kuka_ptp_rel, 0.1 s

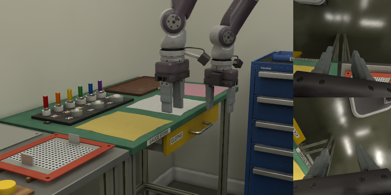R joints -49 48 36 60 0 35 -35, 365 166 934, 0 0 -100, -99 10 0, 60. L joints 33 42 18 93 0 27 -39, 408 411 990, -1 -1 -100, 11 99 -1, 44. Torso joints 848. Base. Camera -58 1333 1262, 50 -84 -23, -86 -51 -1

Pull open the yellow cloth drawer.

R: PTP_REL {A1 0.51, A2 -0.81, A3 0.84, A4 0.91, A5 -0.78, A6 -1.33, A7 -0.12}
R: GRIP(57.0)
L: PTP_REL {A1 0.01, A2 -0.06, A3 0.02, A4 0.06, A5 0.01, A6 -0.04, A7 -0.01}
